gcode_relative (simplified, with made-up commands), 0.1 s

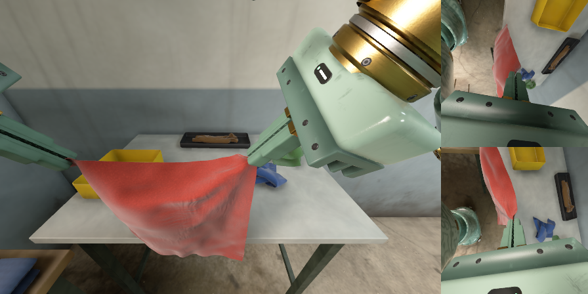R 383 -49 1135, 38 40 -83, 91 -3 40, 2. L 378 207 1131, 38 -33 -86, 92 1 40, 2. Base. Head 0 32. Camera 226 0 1242, 85 0 -52, 0 -100 0

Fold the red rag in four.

T1 G91 G1 X-1.7 Y-0.4 Z-0.9 A0.4 B0.7 C-1.8 S1.4
T2 G91 G1 X-4.8 Y0.7 Z-5.8 A0.8 B0.2 C0.2 S4.4
